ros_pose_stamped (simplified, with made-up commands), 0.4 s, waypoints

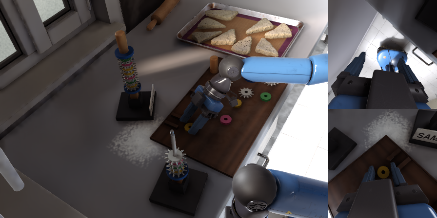R 646 -113 32, 57 36 -74, 53 -85 0, 48. L 488 257 82, 0 0 -100, 0 -100 0, 94. Base. Camera 550 561 818, 17 -67 -72, -98 -14 -10
right_pose: {position: {x: 0.6463, y: -0.1132, z: 0.0315}, orientation: {x: -0.897, y: -0.259, z: -0.344, w: 0.101}}
right_gripper: {position: 0.0476}
left_pose: {position: {x: 0.4880, y: 0.2567, z: 0.0817}, orientation: {x: -1.000, y: 0.000, z: 0.000, w: 0.000}}
left_gripper: {position: 0.0940}
base: {forward: 0.0000, left: 0.0000, turn_left: 0.000}

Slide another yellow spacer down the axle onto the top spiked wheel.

right_pose: {position: {x: 0.6457, y: -0.1131, z: 0.0284}, orientation: {x: -0.897, y: -0.259, z: -0.344, w: 0.098}}
right_gripper: {position: 0.0076}
left_pose: {position: {x: 0.4879, y: 0.2566, z: 0.0817}, orientation: {x: -1.000, y: 0.000, z: 0.000, w: 0.000}}
base: {forward: -0.0001, left: 0.0003, turn_left: 0.000}
